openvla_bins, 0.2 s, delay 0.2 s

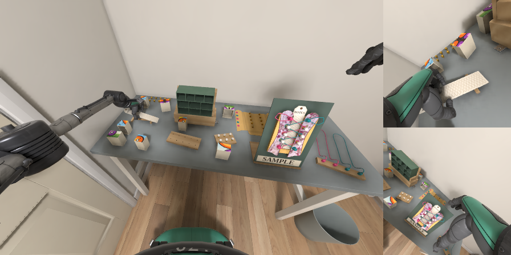R 392 -97 266, 0 69 72, 0 -72 69, 96, tips 15 -12 123, 21 106 124, 4 106 125, -13 107 122, -28 104 102. L -307 -74 765, 0 69 72, -12 72 -69, 23, tips 17 -20 106, 17 -73 107, 6 -44 71, -10 -40 63, -21 -39 57. Base. Head 0 41. Camera 539, 0 -69 -72

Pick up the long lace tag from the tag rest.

128 128 128 128 128 128 255 128 128 128 128 128 128 128 128 128 128 128 128 128 128 128 153 133 97 128 128 128 21 128 127 128 128 129 127 128 128 126 128 128 127 128 128 127 128 128 128 128 128
